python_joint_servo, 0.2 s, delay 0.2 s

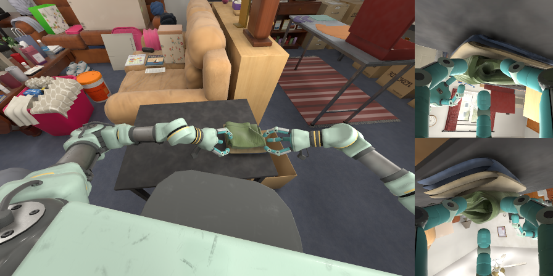R joints 45 57 -55 98 -81 60 53, 496 -181 68, 17 83 -53, -66 50 57, 46, tips 0 -31 147, 27 15 147, -27 15 147. L joints 55 41 -76 127 -154 58 145, 451 2 69, 39 -68 -62, 43 73 -53, 46, tips 0 31 147, 27 -15 147, -27 -15 147. Torso joints 234. Base. Camera 98 13 562, 59 11 -80, 19 -98 0
right.servo_j([0.778, 0.992, -0.955, 1.714, -1.412, 1.052, 0.927])
right.gripper.move(0.046)
right.move_thumb(0.000, -0.031, 0.147)
right.move_index(0.027, 0.015, 0.147)
right.move_middle(-0.027, 0.015, 0.147)
left.servo_j([0.963, 0.709, -1.331, 2.215, -2.695, 1.020, 2.532])
left.gripper.move(0.046)
left.move_thumb(0.000, 0.031, 0.147)
left.move_index(0.027, -0.015, 0.147)
left.move_middle(-0.027, -0.015, 0.147)
torso.move(0.234)
base.move(0.000, 0.000, 0.000)

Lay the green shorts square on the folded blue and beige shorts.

right.servo_j([0.783, 1.004, -0.945, 1.669, -1.383, 1.093, 0.862])
right.gripper.move(0.050)
right.move_thumb(0.000, -0.033, 0.147)
right.move_index(0.028, 0.016, 0.147)
right.move_middle(-0.028, 0.017, 0.147)
left.servo_j([0.955, 0.758, -1.319, 2.233, -2.658, 0.993, 2.511])
left.gripper.move(0.050)
left.move_thumb(0.000, 0.032, 0.147)
left.move_index(0.029, -0.016, 0.147)
left.move_middle(-0.029, -0.016, 0.147)
